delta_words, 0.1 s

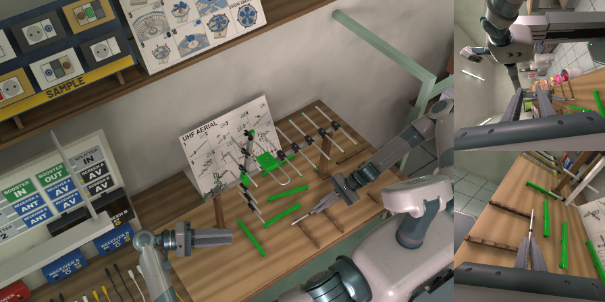R 264 1632 1035, -71 67 -19, -50 -30 81, 7. L -79 1303 735, 98 14 11, -13 99 -8, 34. Base. Camera 1666, -5 77 64, 100 6 0

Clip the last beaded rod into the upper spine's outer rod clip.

R left 1 up 3 away 1 tipaway 0 close 7 L right 0 tipaway 0 B500500500
